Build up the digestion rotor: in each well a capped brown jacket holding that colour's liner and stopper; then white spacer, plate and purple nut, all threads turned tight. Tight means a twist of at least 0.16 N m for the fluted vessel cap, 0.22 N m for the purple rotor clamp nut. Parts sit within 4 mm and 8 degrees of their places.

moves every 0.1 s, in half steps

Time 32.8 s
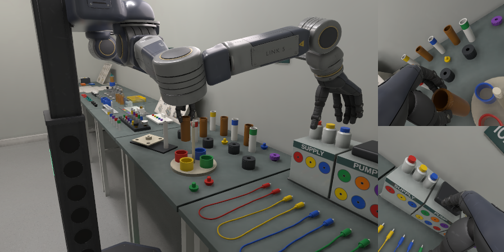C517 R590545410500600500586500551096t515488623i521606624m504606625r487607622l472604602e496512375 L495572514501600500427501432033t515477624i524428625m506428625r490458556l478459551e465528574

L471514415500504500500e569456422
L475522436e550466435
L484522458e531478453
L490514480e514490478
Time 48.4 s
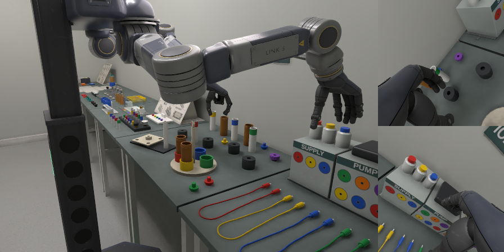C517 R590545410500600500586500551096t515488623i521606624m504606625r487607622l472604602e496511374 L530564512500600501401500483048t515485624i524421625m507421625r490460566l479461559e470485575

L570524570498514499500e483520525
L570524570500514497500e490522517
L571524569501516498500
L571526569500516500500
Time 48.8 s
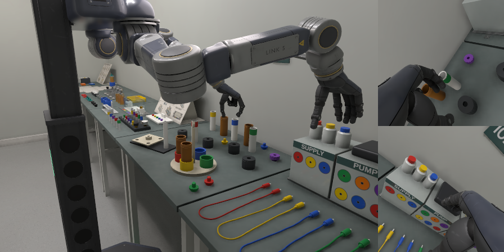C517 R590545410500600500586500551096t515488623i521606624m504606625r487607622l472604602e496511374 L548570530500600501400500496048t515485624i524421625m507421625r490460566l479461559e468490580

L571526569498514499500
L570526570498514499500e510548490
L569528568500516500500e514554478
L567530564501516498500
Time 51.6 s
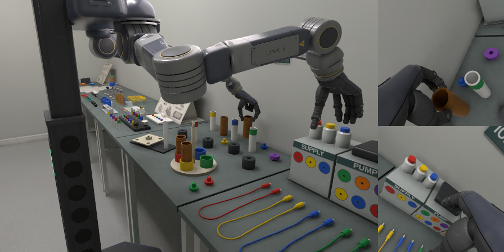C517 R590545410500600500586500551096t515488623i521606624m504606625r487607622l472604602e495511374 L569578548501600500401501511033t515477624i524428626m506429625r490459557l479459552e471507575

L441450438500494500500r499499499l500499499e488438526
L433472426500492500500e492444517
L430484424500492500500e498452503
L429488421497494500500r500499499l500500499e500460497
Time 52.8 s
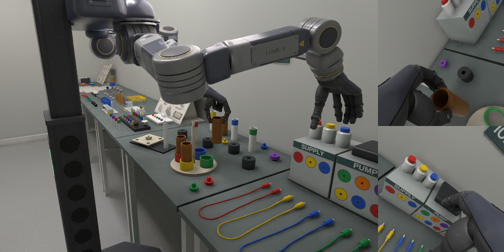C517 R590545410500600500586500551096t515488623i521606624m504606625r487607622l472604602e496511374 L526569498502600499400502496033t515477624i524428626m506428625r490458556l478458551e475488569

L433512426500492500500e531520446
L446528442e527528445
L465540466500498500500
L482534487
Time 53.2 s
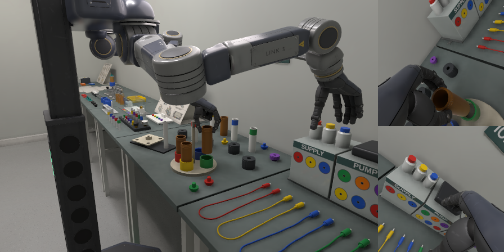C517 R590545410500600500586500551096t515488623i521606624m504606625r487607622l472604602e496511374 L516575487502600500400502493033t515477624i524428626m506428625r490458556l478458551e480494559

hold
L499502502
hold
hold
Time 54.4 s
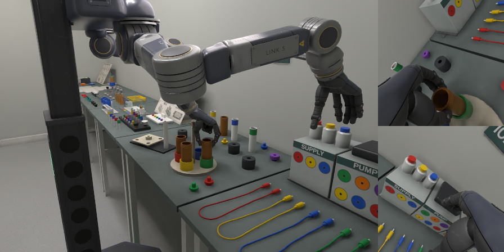C517 R590545410500600500586500551096t515488623i521606624m504606625r487607622l472604602e496511374 L517588487501600498400501492033t515477624i524428626m506428625r490458556l478458551e481502557

L497510500
hold
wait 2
L496500502t500488498i499507499m500506499
L496496502t500499500i500500501m500501500
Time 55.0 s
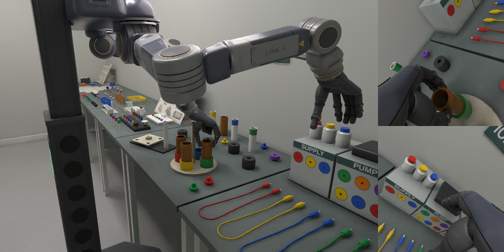C517 R590545410500600500586500551096t515488623i521606624m504606625r487607622l472604602e496511375 L517589487501600498400501493034t515477624i524428626m506428625r490458556l478458551e481503557

Lt500501500i500499500m500499500
Lt500502500i500497500m500497500
Lt500503499i500496499m500496499
Lt500505500i500496500m500496500r500501502l500501501
Lr500503503l501503503
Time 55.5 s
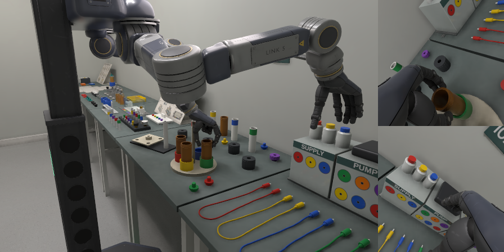C517 R590545410500600500586500551096t515488623i521606624m504606625r487607622l472604602e496511374 L517588487501600498400501492043t514482624i524423626m506424625r490458556l478459551e481503557

L497494500i499499500r500501506l501502505
L499472502t501500500r500501504l501501503
L499444502r500500503l500500502
Re502502501 L497418500i500501500r500500502l500499503e497448510
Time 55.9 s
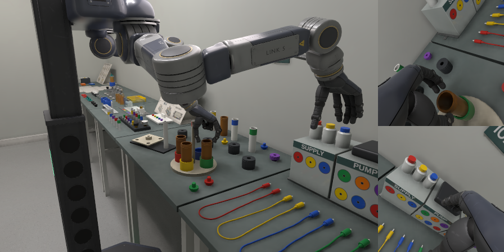C517 R590545410500600500586500551096t515488623i521606624m504606625r487607622l472604602e496511374 L517582487501600498400501493046t515484624i524422626m506423625r490460562l478461555e481499558

L498402503r500500502e494436508
L500400510r500500502l500500503e487436520
L503408525r500500502e479444534
L515438556500502500500r500500502l501500501e467458553
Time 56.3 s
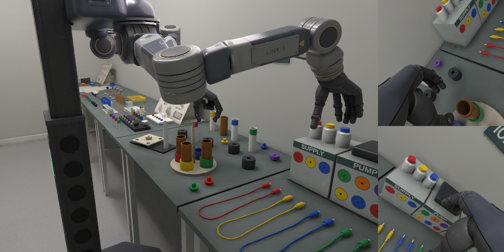C517 R590545410500600500586500551096t515488623i521606624m504606625r487607622l472604602e496511375 L517562490502600498400501492045t515484624i524423626m506423625r490460564l478461559e478486563

L523472585500506500500t500502500i500498500m500498500l501500501e455474569
L526498598500506500500
L527514601500506500500m500499500
L528522599500506500500e450508563
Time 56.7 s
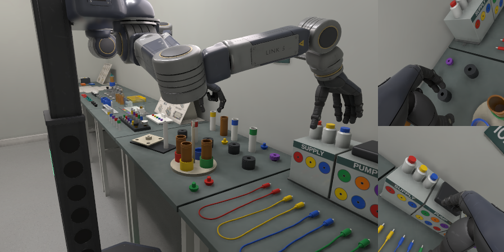C517 R590545411500600500586500551096t515488623i521606624m504606625r487607622l472604602e496511375 L522559507501600498400501496048t515485624i524422626m506421625r490460566l479461560e467483579

L528522599502506501500e453500549
L526522598502504501500e453502545
L525522599500504500500e458510539
L527522601500506500500e458506536
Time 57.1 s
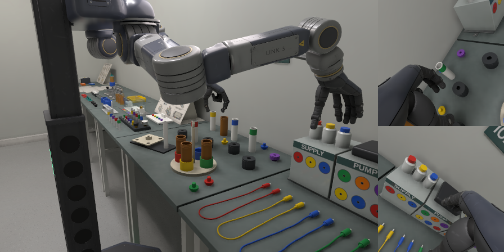C517 R590545410500600500586500551096t515488623i521606624m504606625r487607622l472604602e496511375 L530565531500600499400500501049t515485624i524421626m506421625r490460566l479461560e456484590

L527524601500506500500e468508526
L526522598501506498500e470508523
L526520598501506498500
L526522598500506500500
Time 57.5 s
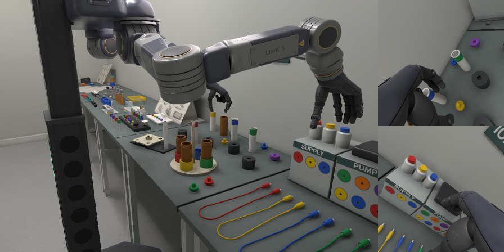C517 R590545410500600500586500551096t515488623i521606624m504606625r487607622l472604602e496511375 L536570553500600499400500505049t515485624i524421626m506421625r490460566l479461560e449486595

L528522599500506500500
L527522601501506498500
L526522598503506500500
L526526598503506500500
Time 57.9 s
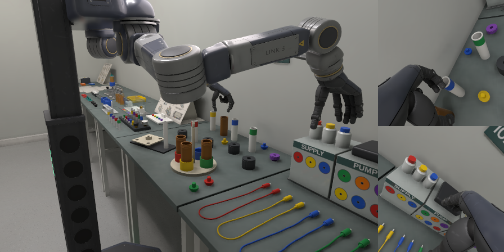C517 R590545410500600500586500551096t515488623i521606624m504606625r487607622l472604602e496511375 L542574572500600499400500509049t515485624i524421626m506421625r490460566l479461560e446496598

L524530591501506498500e504562495
L518534569
L510532543502504501500
L503520520
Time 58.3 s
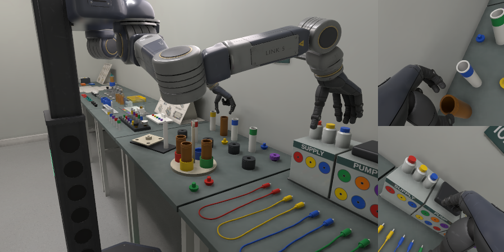C517 R590545410500600500586500551096t515488623i521606624m504606625r487607622l472604602e496511375 L547582590499600499401500512049t515485624i524421626m506421625r490460566l479461560e447508596

L498506506501500498500
hold
hold
L498516503
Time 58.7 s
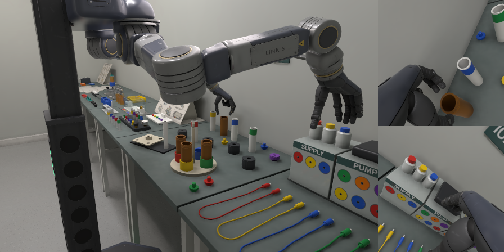C517 R590545410500600500586500551096t515488623i521606624m504606625r487607622l472604602e496511374 L547583591500600500401500512049t515485624i524421626m506421625r490460566l479461560e447509596

L499534502t500495500i500504500m500504500
L498540499t500488500i500512500m500512500
L497534500501500498500t500495500i500506500m500506500
L497520500t500493499i500503499m500503499r500500499l500500499
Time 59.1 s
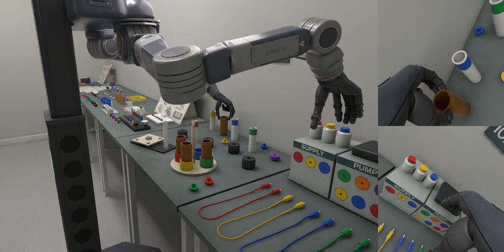C517 R590545410500600500586500551096t515488623i521606624m504606625r487607622l472604602e496511375 L548591591500600500401500512036t515480624i524428626m506428626r490460566l479461560e448514594

L494510501t501484496i499505498m500505497r500500497l500500497
Lt502475493i499510497m499510496
Li499511498r500500497l501500497
Lt502476494i498512498m500512497r500500497
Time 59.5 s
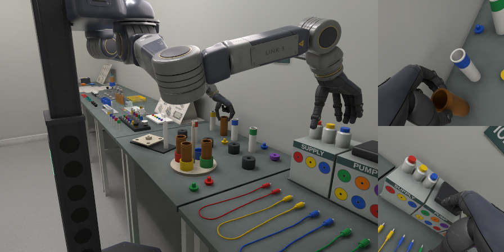C517 R590545410500600500586500551096t515488623i521606624m504606625r487607622l472604602e496511375 L547592591501600500401501512034t515477624i524428625m506427624r490460563l479461557e448515594

Ll501499498
L497496500m500512497r500500497l500500498
L497474500e502478504
L495448496i499512497r500499497l500500498
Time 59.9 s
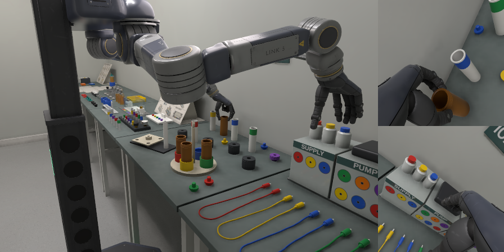C517 R590545410500600500586500551096t515488623i521606624m504606625r487607622l472604602e496511375 L547590591500600500401500512034t516477624i523428625m506428625r490460559l479460554e448513595

L487426475
L473422449
L464438428t501476493r500499499l500499498e484428515
L458462413e494428505
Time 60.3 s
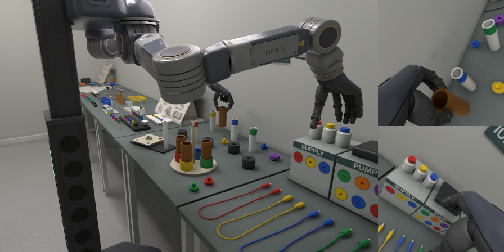C517 R590545410500600500586500551096t515488623i521606624m504606625r487607622l472604602e495511374 L544576584501600500401501512033t515477624i524429625m506428625r490459557l479460553e444499599

L455478403e502434497
L455486403r499499499l500499499e510442490
L454488402
L454488402
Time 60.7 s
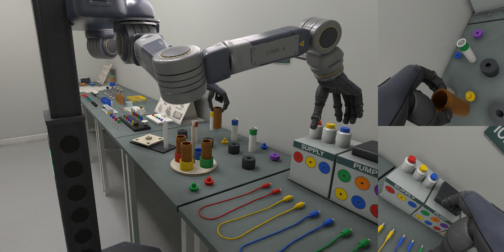C517 R590545410500600500586500551096t515488623i521606624m504606625r487607622l472604602e496511375 L534572560501600501401501513033t515477624i524429625m506428625r490458556l478459551e445486597

L452488404
L455488403498498499500
L455488403
L455488403e530512483
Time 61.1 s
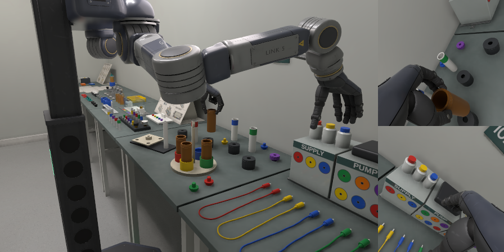C517 R590545410500600500586500551096t515488623i521606624m504606625r487607622l472604602e496511375 L524569539501600500401501512033t515477624i524429625m506428625r490458556l478458551e449486595

L455492403e541512476
L455498403e547518471
L456512406e552530464
L458526413e554546455
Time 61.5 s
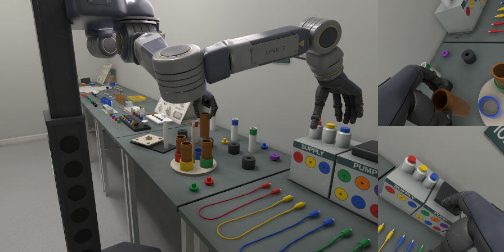C517 R590545410500600500586500551096t515488623i521606624m504606625r487607622l472604602e496511375 L515570518501600500401501512033t515477624i524429625m506428625r490458556l478458551e459490589

L466532432e545544461
Re502500501 L477532455e530538470
L487520480e516518482
L494508495
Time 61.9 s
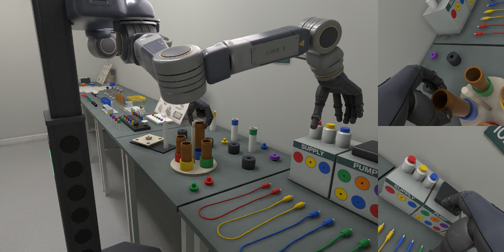C517 R590545410500600500586500551096t515488623i521606624m504606625r487607622l472604602e496511375 L510576507501600500401501512033t515477624i524429625m506428625r490458556l478458551e466498582

hold
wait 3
L499498502
hold
Lt503476493r500499500
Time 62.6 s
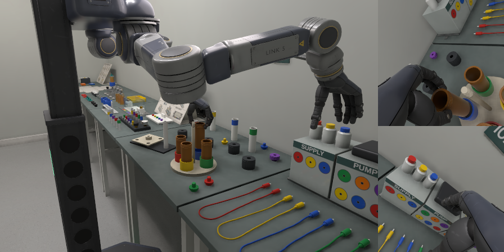C517 R590545410500600500586500551096t515488623i521606624m504606625r487607622l472604602e496511375 L511576507501600500401501512033t515477624i524429625m506428625r490458556l478458551e466498582

hold
hold
L497506500501500498500
L497516500
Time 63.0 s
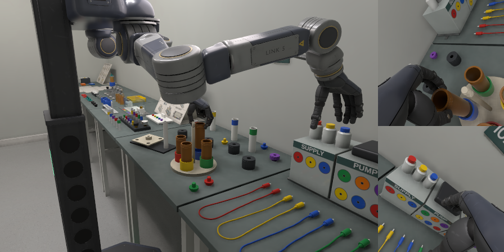C517 R590545410500600500586500551096t515488623i521606624m504606625r487607622l472604602e496511375 L511577507501600500401501512033t515477624i524429625m506428625r490457556l478458551e466498582

L496522499501500498500
L496524499
L497532500
L497540500e502528494
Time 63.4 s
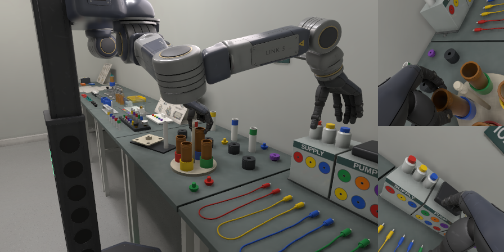C517 R590545410500600500586500551096t515488623i521606624m504606625r487607622l472604602e496511375 L511581507502600501401502512033t515477624i524429625m506428625r490457556l478458551e466503581

L497536500e502524494
L497524500e502516494
L497510500
hold
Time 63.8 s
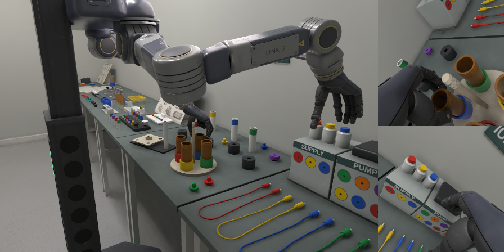C517 R590545410500600500586500551096t515488623i521606624m504606625r487607622l472604602e496511375 L511588506502600501401502512033t515477624i524429625m506428625r490457556l478458551e466507581

hold
L496498502t501488497i499506499m500506498
L497496500t500501500i500501500m500501500
Lt500501500i500498500m500499500
Lt500502500i500497500m500497500
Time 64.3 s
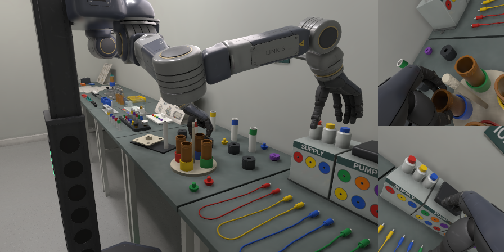C517 R590545410500600500586500551096t515488623i521606624m504606625r487607622l472604602e496511375 L511588506502600501401502512036t515479624i524428625m506427625r490457556l478458551e466507581

Lt500502500i500496500m500496500
Lt500505500i500496500m500496500r500501502l500501501
Lt500504500m500498500r500502504l501502505
Li500499500r500501503l500501504
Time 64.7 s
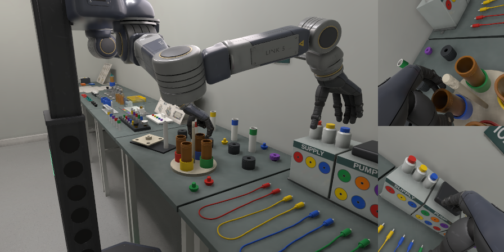C517 R590545410500600500586500551096t515488623i521606624m504606625r487607622l472604602e496511375 L511588506502600501401502512044t515482624i524423625m506423625r490458557l478459551e466507581

L498484503r500501506l501502504
L496456502l501501504
L498434513498498499500r500501505l501501504e491452516
Re502502501 L495424536500496500500r500500502e475434529
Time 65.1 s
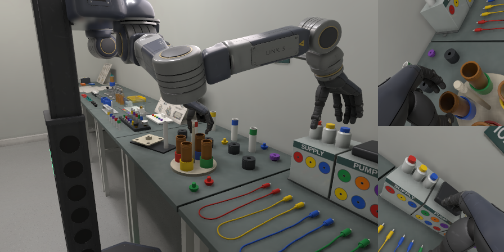C517 R590545410500600500586500551096t515488623i521606624m504606625r487607622l472604602e496511375 L511582507502600500401502512046t515484624i524423625m506422625r490459564l479461557e465501583

L493436565500492500500t500497500i500502500m500501500r500500502e455442543
L491466591500488500500t501489499i499506499m500505499r500500499l500499499e435458556
L490494606499488502500t500496500i500502500m500502500r500500501l500499500e423472559
L489508610499488502500t501488498i499506499m500507499r500500499l500499499e421480551
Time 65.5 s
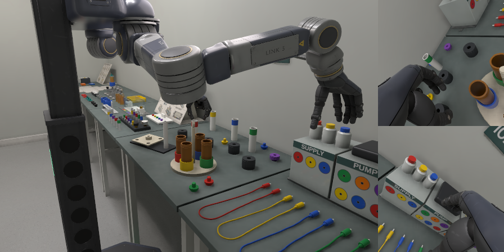C517 R590545410500600500586500551096t515488623i521606624m504606625r487607622l472604602e496511375 L509571526502600500400502504036t516477624i523427625m506426625r490460565l478461558e452491594

L491512608500486500500t499504500i500499500m500500501r500500501l500500501e422488544
L491514608500486500500e427486533
L492516607499486502500t499507501
L492520607500486500500m500499500
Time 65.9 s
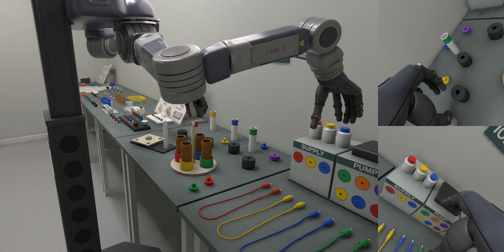C517 R590545410500600500586500551096t515488623i521606624m504606625r487607622l472604602e496511375 L508574549501600500400501493039t515480624i523426625m506426626r490460566l478461559e435488602

L492526594500488500500
L492528567500492500500
L494524538e492504501
L496512515e501500498
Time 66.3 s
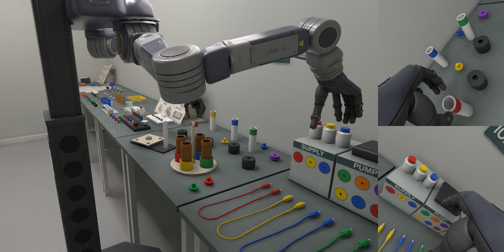C517 R590545411500600500586500551096t515488623i521606624m504606625r487607622l472604602e496511375 L506580564501600500401501487040t515481624i523426625m506426626r490460566l478461559e427489604

Le504500498
hold
hold
hold
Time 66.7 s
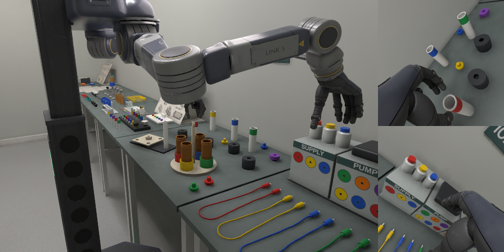C517 R590545410500600500586500551096t515488623i521606624m504606625r487607622l472604602e496511375 L506581565501600500401501487040t515481624i523426625m506426626r490460566l478461559e427489604

L498514499500498500500
L500530497t500496500i500503500m500505499
L498534499t500488500i500511500m500512499
L497530500m500511500
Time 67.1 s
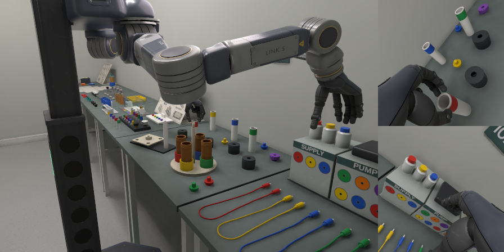C517 R590545410500600500586500551096t515488623i521606624m504606625r487607622l472604602e496511375 L507586564501600500401501486027t515475625i524433625m506432625r490460566l478461559e428495605

L497518500t501498500i500499500m500501500
L494508501500500503500t501491497i500499499m500502498r500500498l501500499
Lt502482494i499503498m499506496r500500497l501500497
L499500502500500500500t501481494i499507498m499509496
